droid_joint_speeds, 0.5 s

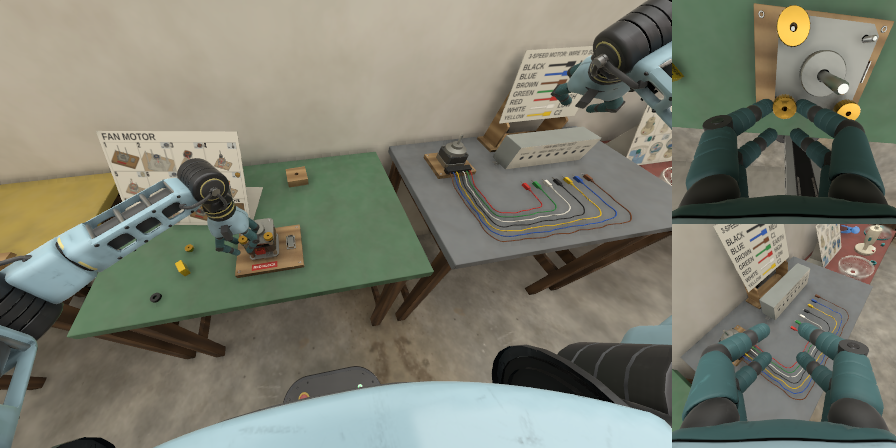R joints 102 82 -81 96 -136 86 -29, 523 -609 1239, 47 -67 -57, -82 -58 0, 28, tips 18 -22 131, 19 22 131, -19 22 131, -19 -23 131. L joints 64 42 -71 98 -108 93 -32, 482 175 940, 0 0 -100, 9 -100 0, 21, tips 19 19 130, 19 -18 131, -19 -15 130, -19 15 130. Torso joints 752. Base. Camera 127 -14 1444, 60 -10 -79, -17 -99 0

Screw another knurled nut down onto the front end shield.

[0.00, 0.00, 0.00, 0.00, 0.00, 0.00, 0.00, 0.75, 0.000, 0.000, 0.000, 0.000, 0.000, 0.000, 0.000, 0.000, 0.000, 0.000, 0.000, 0.000, 0.09, 0.09, -0.11, 0.02, 0.07, -0.08, -1.52, 0.97, 0.000, -0.038, -0.016, 0.000, 0.050, -0.028, 0.000, 0.048, -0.024, 0.000, -0.050, -0.026, 0.000, 0.000, 0.000, 0.000]
